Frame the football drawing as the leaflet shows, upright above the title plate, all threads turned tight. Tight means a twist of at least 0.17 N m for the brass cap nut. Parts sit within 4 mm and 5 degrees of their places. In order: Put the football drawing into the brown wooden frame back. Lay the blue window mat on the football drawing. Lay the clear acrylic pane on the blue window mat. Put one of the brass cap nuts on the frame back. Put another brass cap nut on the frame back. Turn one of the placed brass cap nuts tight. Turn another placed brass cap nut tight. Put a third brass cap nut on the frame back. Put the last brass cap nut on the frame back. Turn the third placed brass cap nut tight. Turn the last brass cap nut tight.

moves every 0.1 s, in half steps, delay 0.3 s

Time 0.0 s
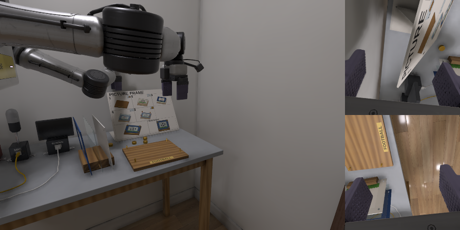C515 R502525414500600500551500414094e484489335 L414530527500600500551500414094e415516452

hold
R500496500 L500496500
R500486500e500486500 L500486500e500486500
R500470500e500470500 L500472500e500470500
R500456500e500458500 L500458500e500458500
R500448500e500452500 L500448500e500452502
R500446500e500450500 L500444500e500450502
R500448500e500450500 L500446500e500450502
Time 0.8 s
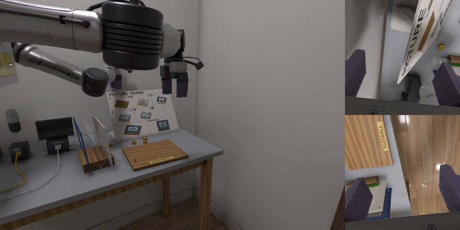C515 R502522414500600500551500414094e484486335 L414527527500600500551500414094e415513452

R500452500e500452500 L500450500e500452500
R500454500e500452500 L500454500e500452500
R500454500e500452500 L500454500e500452500
R500454500e500454500 L500454500e500454500
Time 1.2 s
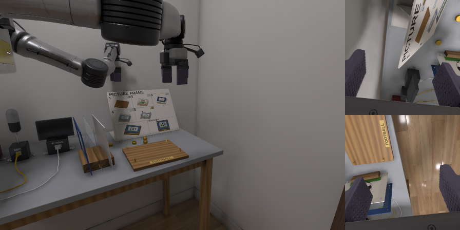C515 R502512414500600500551500414094e484476335 L414516527500600500551500414094e415503453

R500454500e500456500 L500456500e500456500
R500456500e500456500 L500458500e500456500
R500456500e500456500 L500458500e500456500
R500462500e500458500 L500462500e500458498
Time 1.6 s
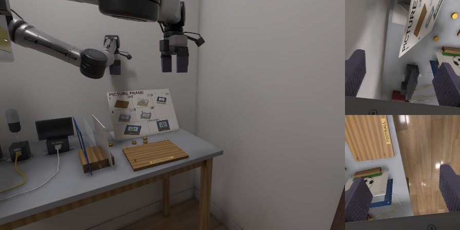C515 R502502414500600500551500414094e484466335 L414507527500600500551500414094e415493453

R500474500e500466500 L500472500e497466496
hold
hold
hold
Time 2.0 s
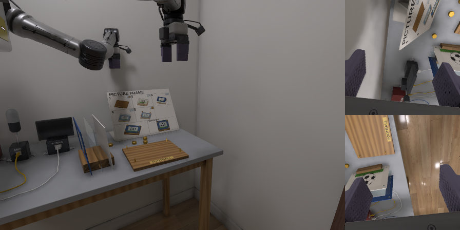C515 R502493414500600500551500414094e484457335 L414498528500600500551500414094e415484453

hold
hold
hold
B502500495
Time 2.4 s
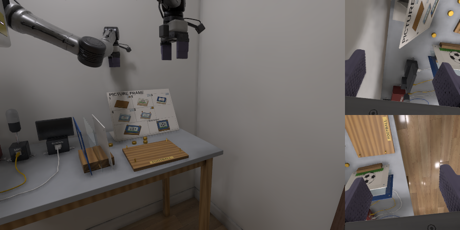C515 R502492414500600500551500414094e484455335 L414497527500600500551500414094e415482452

B507500487
R502498500 B513500477
B518500468
B523501459
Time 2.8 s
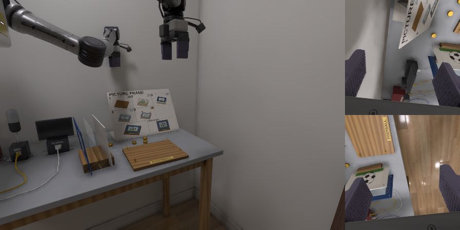C515 R502492413500600500550500413094e484455334 L415497527500600500550500413094e415482452

B528502450
B533503441
B538504434
B542507428
